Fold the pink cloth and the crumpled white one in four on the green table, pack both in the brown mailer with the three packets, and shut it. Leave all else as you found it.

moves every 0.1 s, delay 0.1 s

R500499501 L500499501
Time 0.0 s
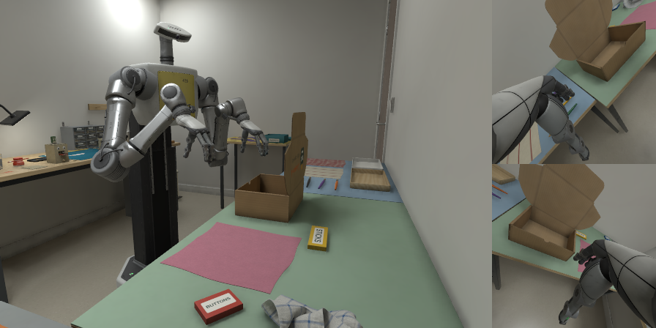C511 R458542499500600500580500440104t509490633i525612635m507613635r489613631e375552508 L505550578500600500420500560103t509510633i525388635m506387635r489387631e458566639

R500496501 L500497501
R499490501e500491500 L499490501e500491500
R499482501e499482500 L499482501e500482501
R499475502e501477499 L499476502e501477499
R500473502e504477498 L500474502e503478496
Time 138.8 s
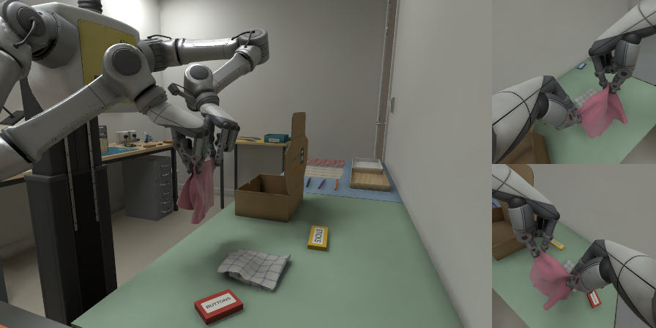C511 R472532403502598521599500489000t518545635i518560637m507549568r489547560e376528364 L481532427489598483418500557000t517456635i518440637m507452568r489453560e505447521

R510498521t507545473 L510498521t507456473
R519496538t507545473 L519496538t507456473e504493543
R524495548t507545473 L524496547t507456473e502491552
R524496549t507545473 L524496548t507456473e499492555
R523496547t507545473 L523497547t507456473e495492553
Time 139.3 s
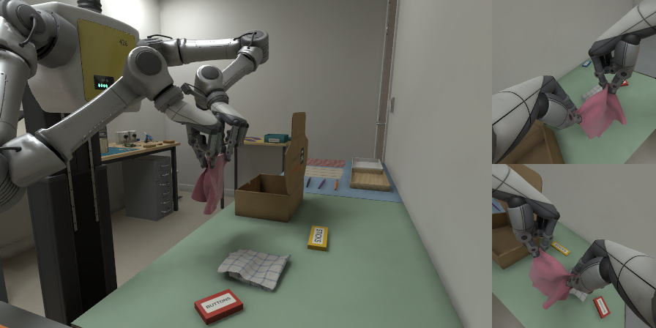C511 R479531416502598521599500489000t518545635i518560637m507549568r489547560e390531371 L488531440489598483417501556000t517456635i518440637m507452568r489453560e506444537

R522496545t507545473 L522496545t507456473e492490553
R521497545t507545473 L521497545t507456473e488492550
R520498545t507545473 L520498545t507456473e486492549
R519499545t507545473 L519500544t507456473e484493546
R518500544t507545473 L518501544t507456473e482494543
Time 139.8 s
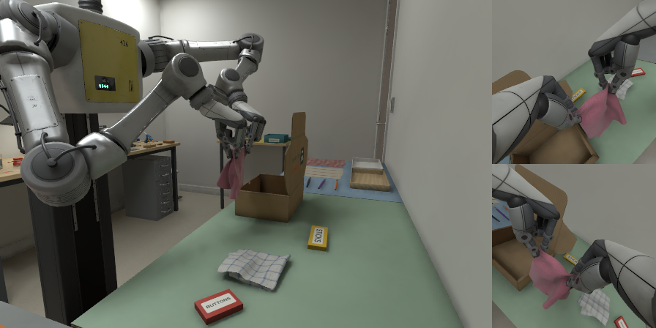C511 R492530442502598520599500489000t518545635i518560637m507549568r489547560e411532387 L501530466489598483418500557000t517456635i518440637m507452568r489453560e501440567

R517501544t507545473 L517502544t507456473
R516501544t507545473e530485516 L517501543t507456473
R516502543t507545473e535474502 L516501543t507456473
R517501541t507545473e538467500 L517501542t507456473
R516501542t507545473e537467505 L517502542t507456473
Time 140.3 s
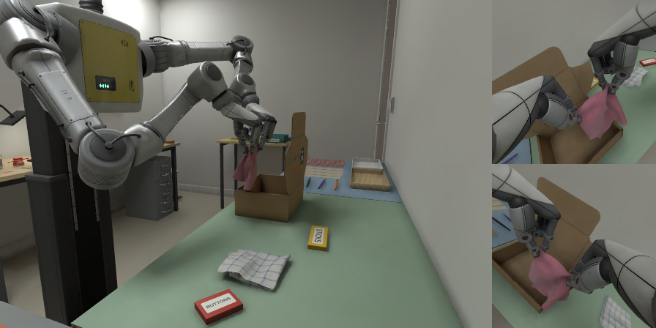C511 R502531467502598520599500489000t518545635i518560637m507549568r489547560e428525398 L511531491488598482418501557000t517456635i518440637m507452568r489453560e489437590

R515503540t507545473e529477517 L516504541t507456473
R512512533501500499500t507545473e514493521 L513512534t507456473
R508522523500500498500t507545473 L508522524500500499500t507456473
R504529510500500498500t507545473 L504529511500500498500t507456473
R501533502500500498500t507545473 L500533502500500498500t507456473
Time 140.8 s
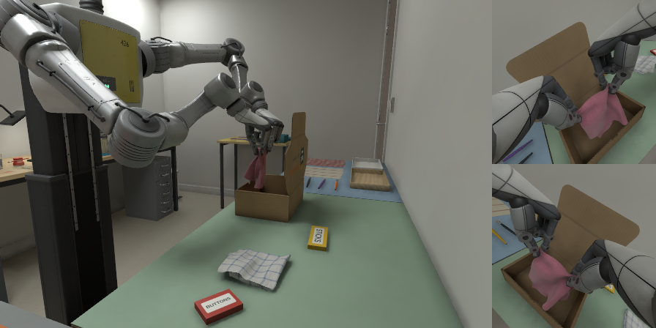C511 R510537487503598519599499489000t518545635i518560637m507549568r489547560e440517407 L519537510489598482418501557000t517455635i518440637m507452568r489453560e479438602

R499534498500500497500t507545473 L499534498499499497500t507456473
R500534498500500496500t507545473 L500533498498499496500t507456473
R503535497498500493500t507545473e488511498 L504533498497500493500t507456473e499541501
R507534496497500490500t506545473e490509499 L507534496497500491500t507456473
R511533494496500488500t506545473 L511533494496500489500t507456473
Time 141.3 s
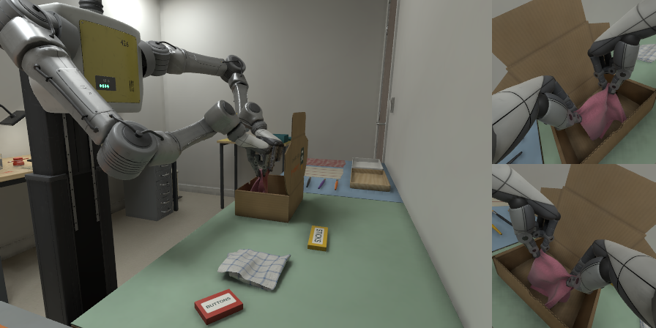C511 R512556487510598517599492489000t518545635i518560637m507549568r489547560e433524407 L521556511496598480418508556000t518455635i517440637m507452568r489453560e480458603

R515531493496500487500t506545473 L515531493494500486500t507456473
R516529493496500486500t506545473 L516528493494500486500t507456473
R517526493495500486500t506545473 L516526493495500486500t506456473
R516523492496500488500t506545473e497504508 L516523493495500487500t506456473
R514519492497500490500t506545473e500502507 L515519494496499490500t506456473e481547492
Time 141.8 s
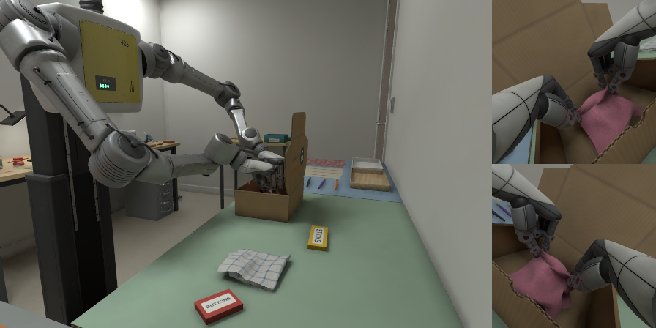C511 R521573483533594509594468491000t518545635i518561637m507549568r489547560e428529410 L530573507518594472423531555000t518455634i517440637m507452568r489453560e473487603

R508511495498500493500t506544473 L509511496498499494500t506456473e489527493
R502503498t506544473 Lt506456473e496510497
Rt506544473 L499498499t506456473
Rt506544473 Lt506456473
Rt506544473 Lt506456473
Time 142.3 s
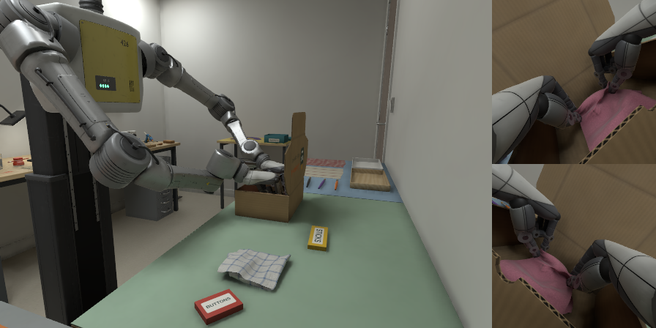C511 R526578481542591506591459492000t518545634i518561637m507549568r489547560e427530412 L535579505527591469426540553000t518455634i517440637m507452568r489453560e467500601

Rt506544473 Lt506456473
R499499499t506544473 L499498498t506456473
R498498498t506544473 L498498497t506456473
Rt506544473 Lt506456473
R499499499t506544473 Lt506456473
Rt506544473 Lt506456473
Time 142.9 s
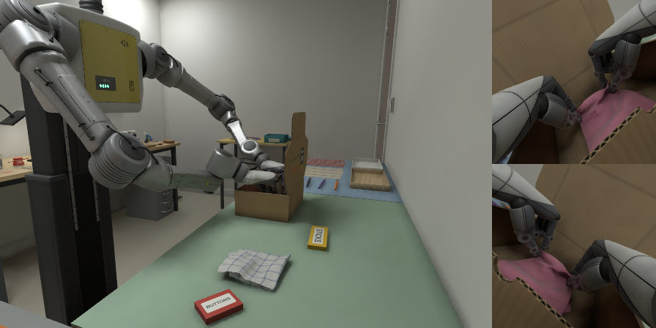C511 R526578481542591506591459492000t518545634i518561637m507549568r489547560e427530411 L535578505527591469426541553000t518455634i517440637m507452568r489453560e468499601

Rt506544473 Lt506456473
R497495500501500502500t506544473 L497494499500500501500t506456473
R492483502503500507500t506544473 L491482501502500506500t506456473
R487472504505500511500t506544473 L486472503504500511500t506456473e525449504
R483469505505500513500t506544473 L484469505505500513500t506456473
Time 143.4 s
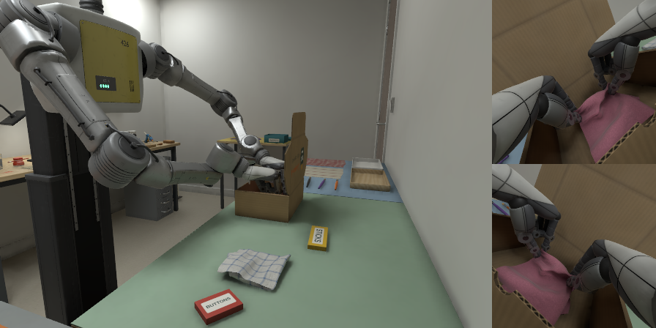C511 R524574482535593509593466491000t518545635i518561637m507549568r489547560e428529410 L532574505521593470423535554000t518455634i517440637m507452568r489453560e470494602

R481471505504500513500t506544473 L482470507505500513500t506456473
R480471507503500512500t506544473e509491496 L480471508505500512500t506456473
R479472508503500510500t506544473e509491497 L479473508505501510500t506456473
R479473508504500510500t506544473 L479473507504501510500t506456473
R479475507504500510500t506544473 L479475506504500510500t506457474
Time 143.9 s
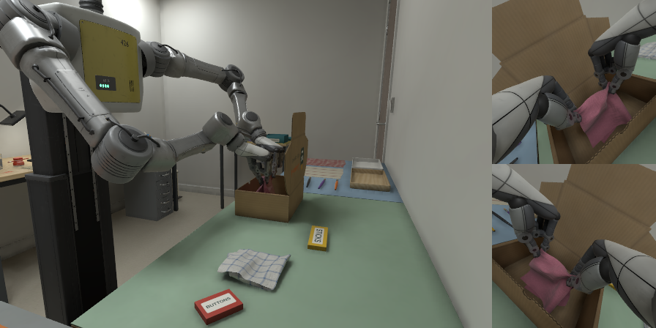C511 R512559486515598516599487489000t518545635i518561637m507549568r489547560e431525406 L521559510501598478418513556000t518454634i517440637m507452568r489453560e478466604

R480479506502500508500t506544473 L480479506503500508500t506457474
R484486505502500506500t506544473 L484486505502500506500t506457474i511549469
R490498504501500504500t506544473 L489498503502500504500t506457474
R496508501500500502500t506544473 L496508501t506458474
R504515498500500500500t506544473 L504515497500501500500t506458474
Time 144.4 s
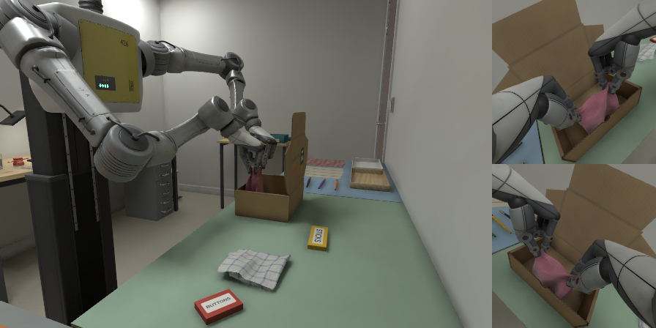C511 R504553489503598520599499489000t518545635i518561637m507549568r489547560e432525408 L513552513489598482417501556000t518453634i517439637m507452568r489453560e478452605

R510518495499500498500t506544473e499500498 L511518495499500498500t506458474e507519493
R514519493498500496500t506544473e500499498 L515518493498500495500t506459474e505523493
R517518492498500494500t506544473e500500499 L516518493498500494500t506459474
R517518492499500494500t506544473 L517518493498500495500t506459474
R517517492499500494500t506544473 L517518492498500495500t506459474
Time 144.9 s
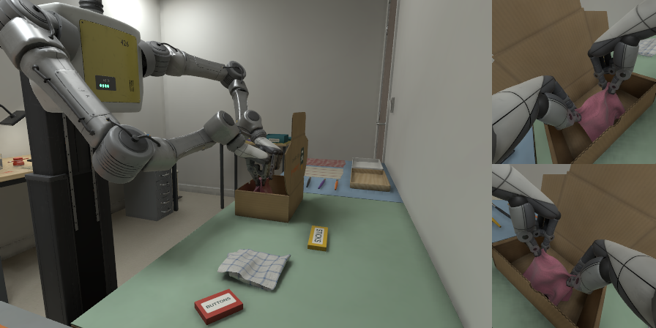C511 R512563486509598517599493489000t518545635i518561637m507549568r489547560e431525407 L521563510495598480418507557000t518453634i517439637m507452568r489453560e480462602

R517517493498500494500t506544473 L518517492498500494500t506459474i511551468
R515515494498500495500t506544473 L516515493498500494500t506459474
R508508496t506544473 L508508496t506459474
Rt506544473 Lt506459474
Rt506544473 Lt506459474
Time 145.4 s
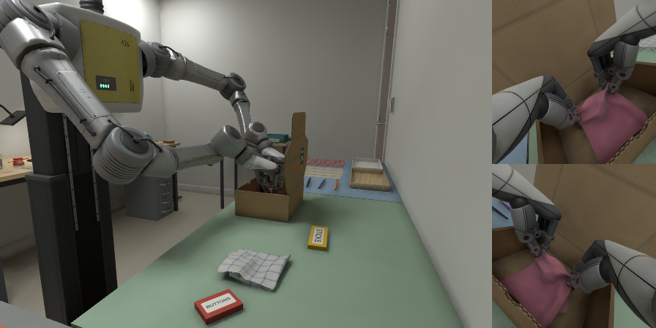C511 R520570483516598515598485490000t518545635i518561637m507549568r489547560e431526408 L529570507502597477419515556000t518453634i517439637m507452568r489453560e480475599

R498499499t506544473 Lt506459474
Rt506544473 Lt506459474
Rt506544473 Lt506459474
R504504498498501494500t506544473 L503504498498500494500t506459474
R509512495496501487500t506544473 L509512495495500487500t506459474
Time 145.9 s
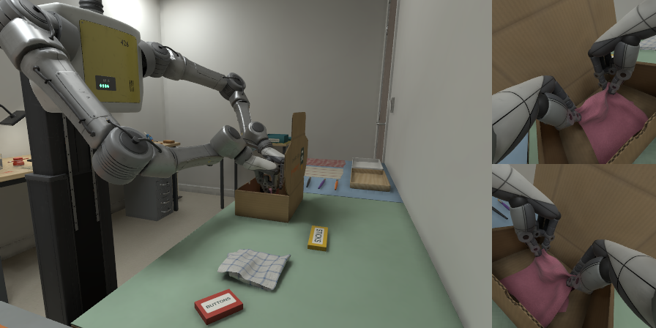C511 R520570483518597515598484490000t518545635i518561637m507549568r489547560e431526408 L529570507504597477419516556000t518453634i517439637m507452568r489453560e480476600

R511517495494500483500t506544473e493507507 L511517494494500484500t506459475e472558502
R511518495494500483500t506544473 L511518495493500483500t506459475e465563499
R507513497496499488500t506544473 L507514498495499487500t506460475e470550498
Rt506544473 L502507501t506459475e484525498
R499500499t506544473 Lt506459475
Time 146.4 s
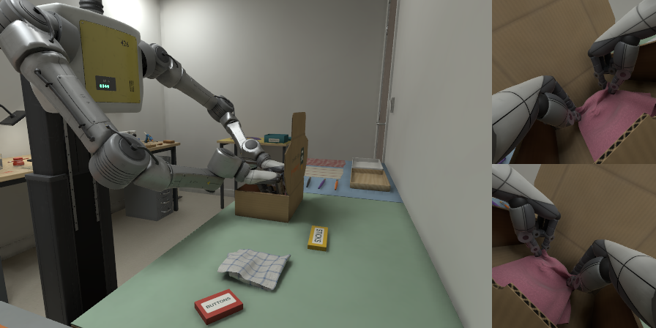C511 R527578481541591506591460492000t518545634i518561637m507549568r489547560e427530412 L535578505527591468426541553000t518452634i517438637m507452568r489453560e467501601

Rt506544473 L499499499t506459475
Rt506544473 Lt506460475
Rt506544473i510453470 Lt506460475i511549471
Rt505538479i508459476m500499501r500499501 Lt504467480i509545474m500500501r500500501
Rt500512493i502484492m500501504r500498505 Lt500492494i504519491m500500504r500502505
Rt497483499i499514499m500499509r500497508 Lt496520501i500489499m500501509r500500507
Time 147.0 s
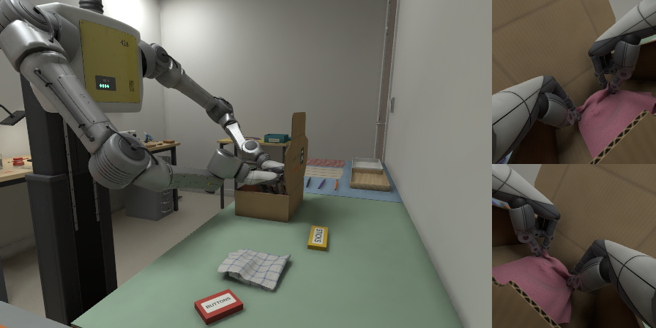C511 R527578481541591506591459492000t518545635i518561637m507549568r489546561e427530412 L536578504527591468426541553000t518452633i517438637m507452568r489453561e465503600

Rt496475500i499522499m500498510r500500507 Lt495527501i498477499m500501510r500502509
Rt495472500i499525499m500498507r500499506 Lt495529501i497475499m500501508r500502507
Rt497484500i499513500m500499504r500499504 Lt497516500i498486499m500500502r500502504
Ri500503500 Lt499505500i500498500m500500502
Rt499495501 Lt500499500i500502500
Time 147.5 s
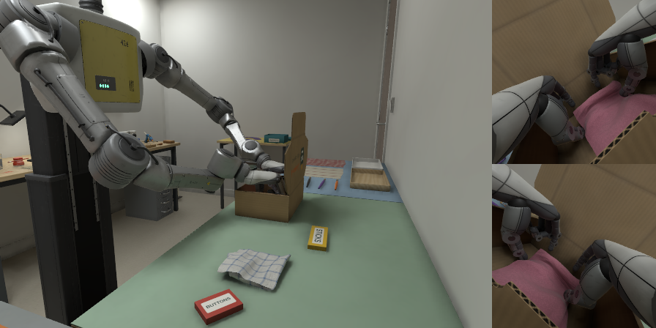C511 R527578481541591506591459492028t514521633i516583635m507547579r489544571e427530412 L535578504528591468426541553031t513482634i516416635m507453579r489457571e465503600

Ri500499500
Ri500499500
R497491500 L498490499500500501500t500499500
R495477500501500502500t499495500 L496475500501500503500
R494467501501500504500t500499500 L493466501502501504500
R494464502501500504500t500502500e510490493 L493464502502500504500
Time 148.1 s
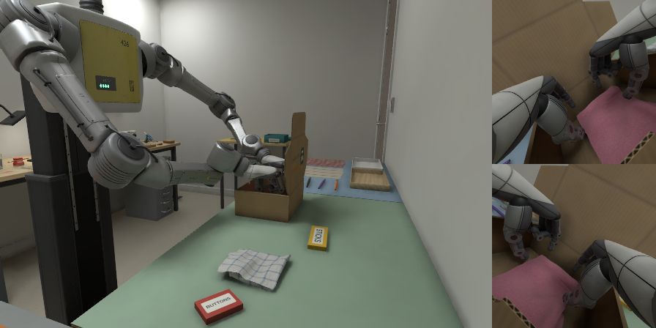C511 R525572481539592507592462492031t513517634i516582635m507547580r489543571e427530410 L535571505525592469425539554028t514480634i516418635m507453580r489457571e468497602

R492463503502500505500e511489493 L491463502502500505500
R488461504502500506500t501502500e510490495 L488461503503500506500
R483458506503500508500e510490497 L482459505503500508500
R477458507504501511500t500501500e511490500 L477458508504500510500
R473460500504501512500e508491497 L474460500505501511500
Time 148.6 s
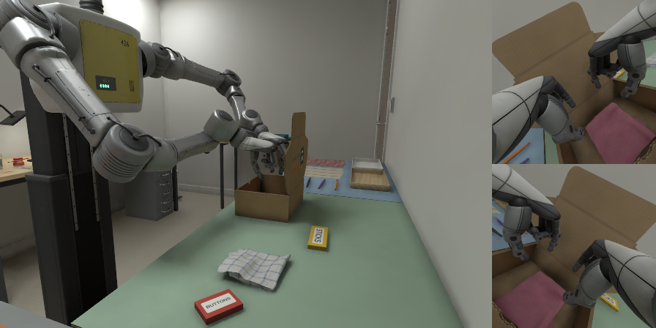C511 R520553483529595511595471491029t513519634i516582635m507547580r489543571e432525406 L529553507516595472421529555028t514480634i516418635m507453580r489457571e475471607

R473464488504500512500e504493489 L473464487505501512500
R477476471503501510500e496496478 L476476471504500510500
R482490457502501507500e488499469 L482490457504500507500
R486499450501501506500e482500463 L486499449503501505500
R488502448501501505500e480499462 L487501448502501504500
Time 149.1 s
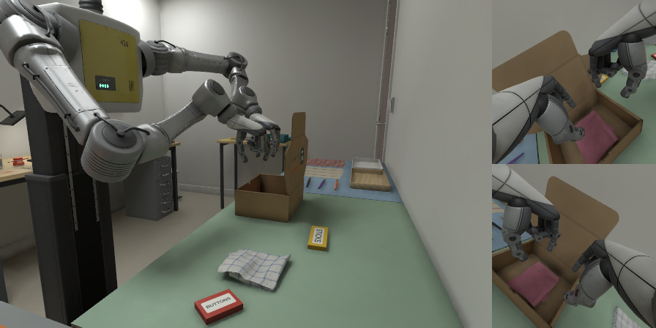C511 R506539471511598517599491488028t513520634i516582635m507547580r489543571e430522397 L515539494497598480418509556028t514480634i516418635m507453580r489457571e483453600

R488502449501502505500e478497463 L487500449502500504500e531505453
R487501450501502504500e477495464 L486500450502500504500e528503450
R486501450501501504500 L486500450502501504500e525503448
R487501450501501505500 L487501449502501504500e521504448
R489502449501501505500 L489501448502500503500e518506445
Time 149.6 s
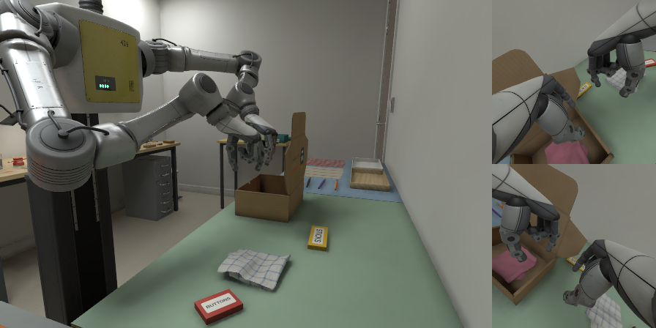C511 R499540443503598519599500486028t513520634i516582635m507547580r489543571e418521376 L508540467488598484418499558028t514480634i516418635m507453580r489457571e499455574

R491503449501501504500 L491503449502500503500e514506446
R495507450501501503500 L495506450501500503500e510508448
R501510452501501502500 L500510451e506510449
R508515454501501502500 L507514453500500501500
R513517457 L513517456
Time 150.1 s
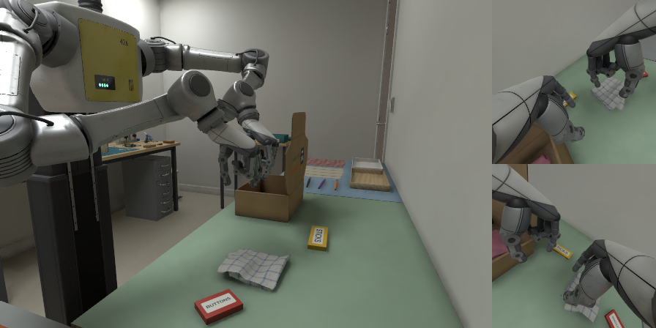C511 R498544415497598522598506484028t513520634i516582635m507547580r489543571e403515360 L506544439483598487418493558028t514480634i516418635m507453580r489457571e506459545

R516520459 L517520458
R518520460 L519520459
R518520460 L519520459e492518457
R518520461 L519520459e490516454
R518520461 L520520459
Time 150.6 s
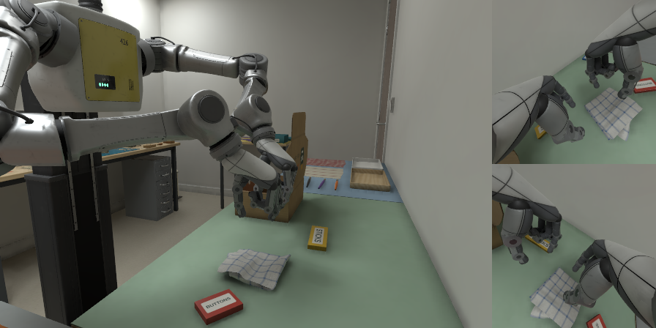C511 R507556392496597522598508484028t513520634i516582635m507547580r489543571e400511355 L516556415481597487419492558028t514480634i516418635m507453580r489457571e504467521

R518520460 L520520460
R513513471 L514514472
R505505489 L506505489
hold
hold
